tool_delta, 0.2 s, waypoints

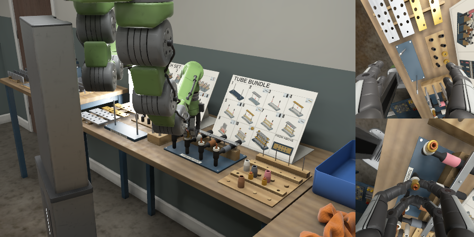R 51 578 1343, 0 100 0, 38 0 92, 10, tips 19 -11 145, 18 15 145, -18 4 145, -18 -4 145. L -258 460 1661, 0 100 0, 92 0 40, 126, tips 18 74 147, 18 -74 147, -18 -74 147, -18 74 147. Base. Camera 1529, 0 35 93, 100 0 0

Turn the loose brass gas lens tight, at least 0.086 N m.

R500493499500500552490t499530481i500457470m500460467r500541466 L500500500 B500500500
